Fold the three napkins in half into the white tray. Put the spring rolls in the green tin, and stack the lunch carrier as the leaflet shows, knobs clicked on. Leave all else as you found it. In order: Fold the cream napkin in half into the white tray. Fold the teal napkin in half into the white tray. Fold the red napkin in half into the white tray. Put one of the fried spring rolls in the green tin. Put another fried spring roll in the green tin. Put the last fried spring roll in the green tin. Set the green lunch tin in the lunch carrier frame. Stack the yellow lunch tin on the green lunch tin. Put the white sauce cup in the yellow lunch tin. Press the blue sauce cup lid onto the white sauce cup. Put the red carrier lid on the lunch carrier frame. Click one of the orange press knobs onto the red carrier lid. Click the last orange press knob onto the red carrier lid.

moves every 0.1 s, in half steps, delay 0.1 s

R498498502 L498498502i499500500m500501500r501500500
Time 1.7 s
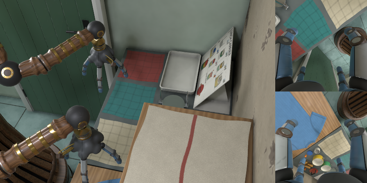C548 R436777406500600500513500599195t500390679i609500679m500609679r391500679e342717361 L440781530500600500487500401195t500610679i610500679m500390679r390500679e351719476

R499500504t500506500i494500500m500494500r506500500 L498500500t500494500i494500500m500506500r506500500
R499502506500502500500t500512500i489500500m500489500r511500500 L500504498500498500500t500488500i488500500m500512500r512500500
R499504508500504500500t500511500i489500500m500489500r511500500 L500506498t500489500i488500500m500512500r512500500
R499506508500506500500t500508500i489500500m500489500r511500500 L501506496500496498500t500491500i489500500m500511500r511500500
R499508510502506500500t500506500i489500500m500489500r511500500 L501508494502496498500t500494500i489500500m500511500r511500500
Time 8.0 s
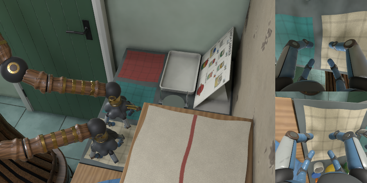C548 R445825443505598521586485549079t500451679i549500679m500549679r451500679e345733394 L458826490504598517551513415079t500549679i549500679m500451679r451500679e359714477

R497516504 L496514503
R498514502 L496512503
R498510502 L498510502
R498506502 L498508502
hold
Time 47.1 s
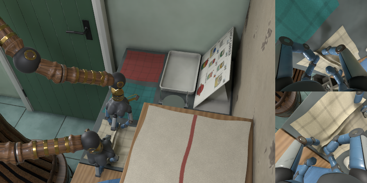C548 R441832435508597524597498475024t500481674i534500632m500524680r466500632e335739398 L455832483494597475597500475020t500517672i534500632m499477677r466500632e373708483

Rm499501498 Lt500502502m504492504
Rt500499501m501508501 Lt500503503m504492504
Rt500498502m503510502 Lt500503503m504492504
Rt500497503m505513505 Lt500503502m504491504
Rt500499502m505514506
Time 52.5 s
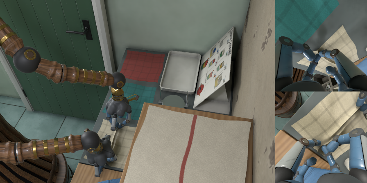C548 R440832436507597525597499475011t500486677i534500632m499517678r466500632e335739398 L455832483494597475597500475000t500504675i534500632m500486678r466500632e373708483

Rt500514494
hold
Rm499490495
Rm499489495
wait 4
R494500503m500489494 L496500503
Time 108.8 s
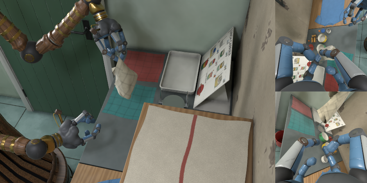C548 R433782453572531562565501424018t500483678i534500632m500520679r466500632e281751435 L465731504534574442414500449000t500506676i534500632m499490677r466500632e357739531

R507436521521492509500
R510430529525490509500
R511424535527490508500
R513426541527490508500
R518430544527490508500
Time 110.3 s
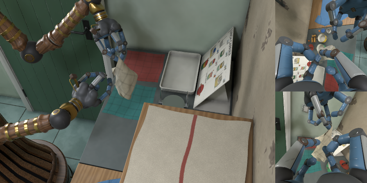C548 R449745488556507582572545447018t500483678i534500632m500520679r466500632e306751419 L465731504534574442414500449000t500506676i534500632m499490677r466500632e357739531

R508502511
hold
R496498501
hold
hold
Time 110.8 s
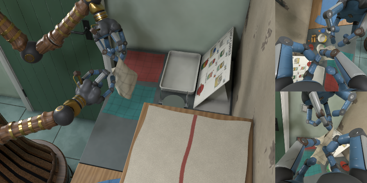C548 R451745491557508582571545446018t500483678i534500632m500520679r466500632e308750419 L465731504534574442414500449000t500506676i534500632m499490677r466500632e357739531

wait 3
R500500502
R503500506
R504500512
R506502513
R508502515
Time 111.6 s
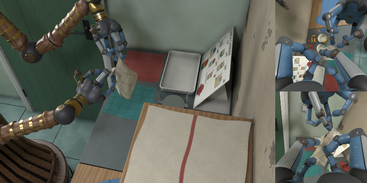C548 R452745493557508582571545446018t500483678i534500632m500520679r466500632e309750418 L465731504534574442414500449000t500506676i534500632m499490677r466500632e357739531

R508500517502500500500
R506500517
R506502513e520496487
R505500509
R503500506
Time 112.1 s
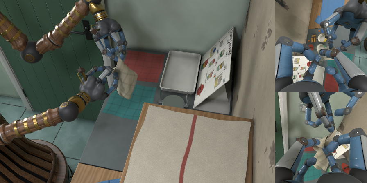C548 R455746498557507582572545447018t500483678i534500632m500520679r466500632e313749417 L465731504534574442414500449000t500506676i534500632m499490677r466500632e357739531

hold
R498498500
hold
hold
hold
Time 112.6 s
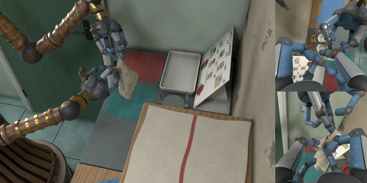C548 R456746499557507582572545447018t500483678i534500632m500520679r466500632e314749416 L465731504534574442414500449000t500506676i534500632m499490677r466500632e357739531

hold
hold
hold
hold
hold
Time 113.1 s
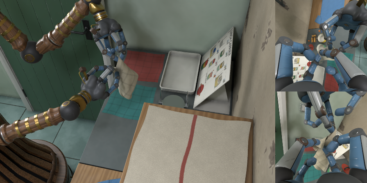C548 R456746499557507582571545447018t500483678i534500632m500520679r466500632e314749416 L465731504534574442414500449000t500506676i534500632m499490677r466500632e357739531

hold
hold
hold
hold
hold
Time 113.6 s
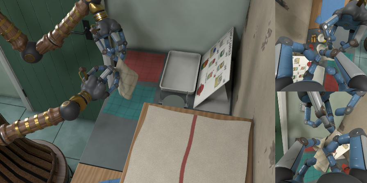C548 R456746499557507582571545447018t500483678i534500632m500520679r466500632e314749416 L465731504534574442414500449000t500506676i534500632m499490677r466500632e357739531

R499496504
R501496506
R501496504
hold
hold
hold
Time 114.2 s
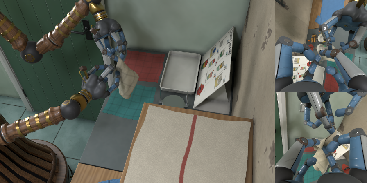C548 R457746500557507582571545447018t500483678i534500632m500520679r466500632e315749416 L465731504534574442414500449000t500506676i534500632m499490677r466500632e357739531

Rt500502500m500498500
Rt500513497m500490497
Rt500514496
Rt500515495m500489496
Rm500489495
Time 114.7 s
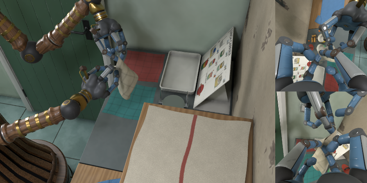C548 R457746500557507582571545447000t500493675i534500632m500513677r466500632e315749416 L465731504534574442414500449000t500506676i534500632m499490677r466500632e357739531

Rm500489494
Rt500506496m500488494
Rm500488493
Rm500487493
hold
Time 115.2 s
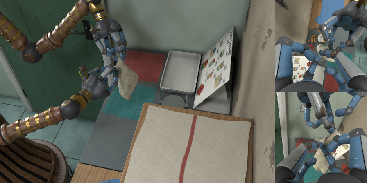C548 R457746500557507582571545447000t500495676i534500632m500511677r466500632e315749416 L465731504534574442414500449000t500506676i534500632m499490677r466500632e357739531

hold
hold
hold
hold
hold
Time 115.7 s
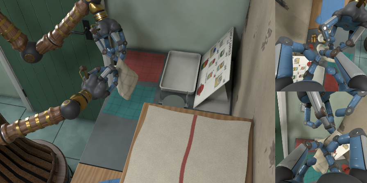C548 R457746500557507582572545447000t500495675i534500632m499510677r466500632e315749416 L465731504534574442414500449000t500506676i534500632m499490677r466500632e357739531

hold
hold
hold
hold
hold
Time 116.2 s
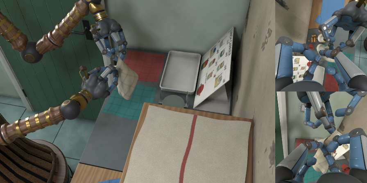C548 R457746500557507582571545447000t500495675i534500632m499510677r466500632e315749416 L465731504534574442414500449000t500506676i534500632m499490677r466500632e357739531

hold
hold
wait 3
R496498497
R491498495
R489496491
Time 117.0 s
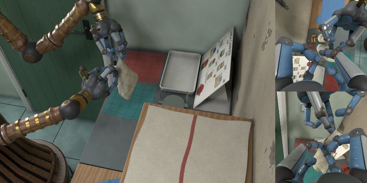C548 R456746499557507582571545447000t500495675i534500632m499510677r466500632e315749416 L465731504534574442414500449000t500506676i534500632m499490677r466500632e357739531

R489496489
R486496488
R484496488
R484496488
R482494486
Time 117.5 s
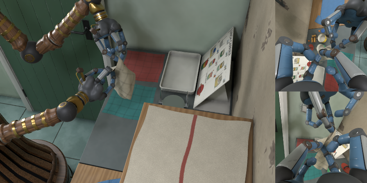C548 R453745496557507582571545447000t500495675i534500632m498510677r466500632e311750417 L465731504534574442414500449000t500506676i534500632m499490677r466500632e357739531

R482494486
R484496486
R484496486
R484496486
R486496488
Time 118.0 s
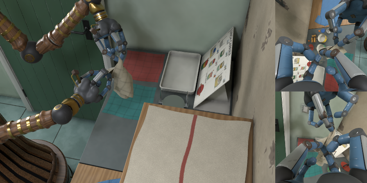C548 R449745493557507582571545447000t500495675i534500632m498510677r466500632e306751419 L465731504534574442414500449000t500506676i534500632m499490677r466500632e357739531

R489496489
R489496493
R491498495
R494498497
hold
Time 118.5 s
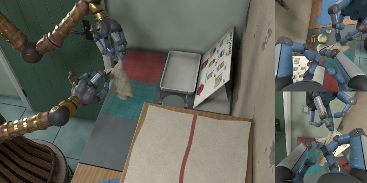C548 R447744491557507582571545447000t500495675i534500632m498510677r466500632e304751421 L465731504534574442414500449000t500506676i534500632m499490677r466500632e357739531

hold
hold
hold
hold
hold
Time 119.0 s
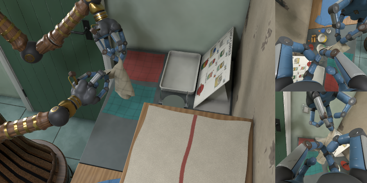C548 R447744491557507582571545447000t500495675i534500632m498510677r466500632e303751421 L465731504534574442414500449000t500506676i534500632m499490677r466500632e357739531

hold
hold
hold
hold
hold
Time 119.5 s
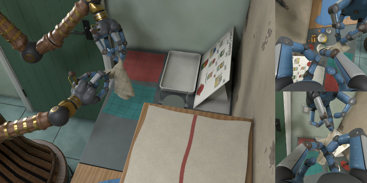C548 R447744491557507582571545447000t500495675i534500632m498510677r466500632e303751421 L465731504534574442414500449000t500506676i534500632m499490677r466500632e357739531

hold
hold
hold
hold
hold
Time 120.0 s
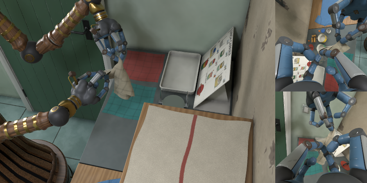C548 R447744491557507582571545447000t500495675i534500632m498510677r466500632e303751421 L465731504534574442414500449000t500506676i534500632m499490677r466500632e357739531

hold
hold
hold
hold
hold
hold
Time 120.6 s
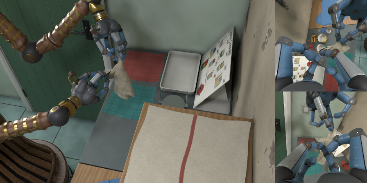C548 R447744491557507582571545447000t500495675i534500632m498510677r466500632e303751421 L465731504534574442414500449000t500506676i534500632m499490677r466500632e357739531

hold
hold
R497498496493500495500 L496498501498498502500
R497498492489498489500 L498498502499494504500
R497498492486498488500 L498498502499494506500
R497500492484498488500 L498498500499494506500
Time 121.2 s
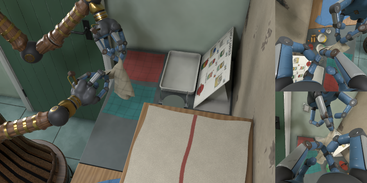C548 R447744490557508582573540445000t500495675i534500632m499510677r466500632e304751420 L465731504534574442415498447000t500506676i534500632m499490677r466500632e357739531

R497500492484498488500 L498500500499494506500
R497500490484498486500 L496500503499494506500
R495500491484498486500 L496500503499492506500
R495500491484498486500 L498500502499492506500
R497498490484498486500 L498500502497492506500
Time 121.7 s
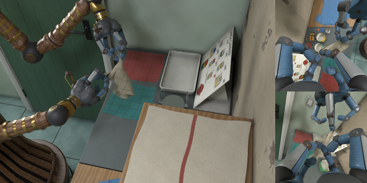C548 R446745488556514581578522442000t500495675i534500632m499510677r466500632e304751420 L465731505533576443419492442000t500506676i534500632m499490677r466500632e358738530

R499500490482496484500 L498500502497492506500
R497500490482496484500 L498500502499492508500
R497500490482496484500 L498500502499492508500
R497500490482496484500 L498500500497492506500
R497500490482494484500 L496500501497492506500
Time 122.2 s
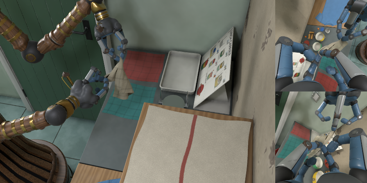C548 R446746485556519580582500443000t500495675i534500632m499510677r466500632e304751420 L465732506532577444424485436000t500506676i534500632m499490677r466500632e359738530

R497500490482494484500 L496502503499492508500
R499500490482494482500 L499502504499490508500
R497500492482494482500 L501500504497490508500
R497502492482494482500 L499500504497490508500
R497502492482494482500 L498502502497490508500
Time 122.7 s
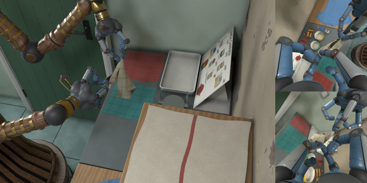C548 R446746483556524580583477449000t500495675i534500632m500510677r466500632e305751419 L465732506531578445432478430000t500506676i534500632m499490677r466500632e359737529

R497500490482492482500 L498502502497490508500
R497500490482492482500 L497502504499488506500
R499502492482492482500 L497502504499488506500
R499502492481492480500 L498502502497488508500
R499500492481492480500 L498502502497488508500
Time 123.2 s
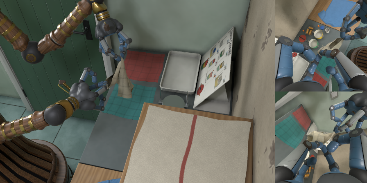C548 R446747480555529579580455461000t500495675i534500632m500510677r466500632e306751418 L465734508530579447441471424000t500506676i534500632m499490677r466500632e359737529

R499500492481490480500 L499504504497488508500
R497502492481490480500 L497504504497488508500
R499502492479490481500 L498504502497488508500
R499502492479488481500 L498504502499488508500
R499502490479488481500 L499504504499488508500
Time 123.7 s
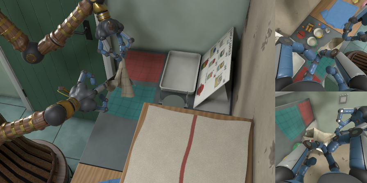C548 R446748478553533578572434479000t500495675i534500632m501510677r466500632e307750417 L465735509530580448453464419000t500506676i534500632m499490677r466500632e359737528

R499502490477488481500 L497506504497486508500
R501502490477488481500 L497508504497486510500
R501502492477486481500 L497508504497486510500
R501502492477486481500 L499506504497486508500
R499502492477486481500 L499508504497484508500
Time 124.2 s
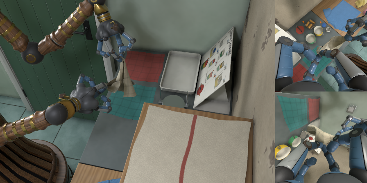C548 R447750476551540577559419503000t500495675i534500632m501510677r466500632e311750415 L465737510529581450468459415000t500506676i534500632m499490677r466500632e359737527

R499502492477486481500 L498508502499484508500
R501502492477484481500 L496508503499486508500
R501502492475484481500 L497508504497486508500
R501502494475484481500e523492477 L499508506497484508500
R501502494478482483500 L499508506499484508500
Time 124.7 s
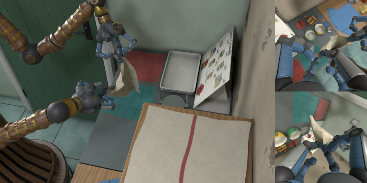C548 R448751473548547574541413529000t500495675i534500632m501510677r466500632e314749412 L466740511529583452484455412000t500506676i534500632m499490677r466500632e358737526

R501502494480484485500 L499506504499486508500
R498502498489490489500 L498502500499492504500
hold
hold
hold
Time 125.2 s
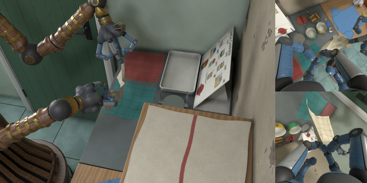C548 R448752472546552572527415545000t500495675i534500632m501510677r466500632e317748409 L466742512529584454495453412000t500506676i534500632m499490677r466500632e358738526

hold
hold
hold
hold
hold
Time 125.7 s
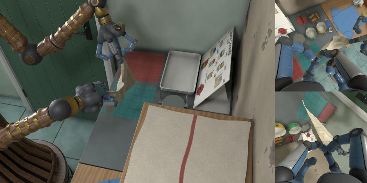C548 R448752472546552572527415544000t500495675i534500632m501510677r466500632e317748409 L466742512529584454495453412000t500506676i534500632m499490677r466500632e358738526

hold
hold
hold
hold
hold
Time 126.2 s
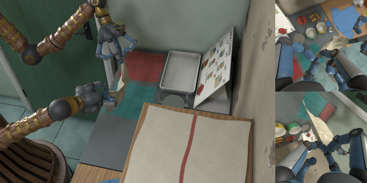C548 R448752472546552572527415544000t500495675i534500632m501510677r466500632e317748409 L466742512529584454495453412000t500506676i534500632m499490677r466500632e358738526

hold
hold
hold
hold
hold
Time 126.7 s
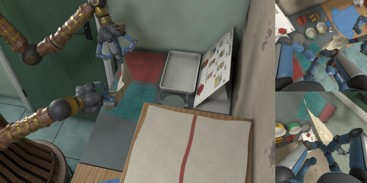C548 R448752472546552572527415544000t500495675i534500632m501510677r466500632e317748409 L466742512529584454495453412000t500506676i534500632m499490677r466500632e358738526

hold
hold
hold
hold
hold
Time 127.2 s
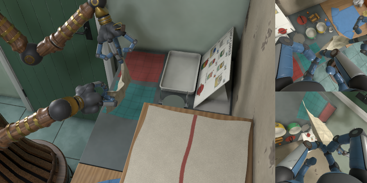C548 R448752472546552572527415544000t500495675i534500632m501510677r466500632e317748409 L466742512529584454495453412000t500506676i534500632m499490677r466500632e358738526

hold
hold
hold
hold
hold
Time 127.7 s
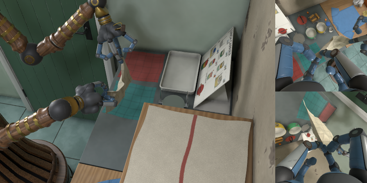C548 R448752472546552572527415544000t500495675i534500632m501510677r466500632e317748409 L466742512529584454495453412000t500506676i534500632m499490677r466500632e358738526

hold
R500500498491492493500 L498504502499494504500
R501500496482484486500 L499508504499488506500
R501502496478480485500 L499508504499486506500
R501502496480480485500 L497508504499484506500
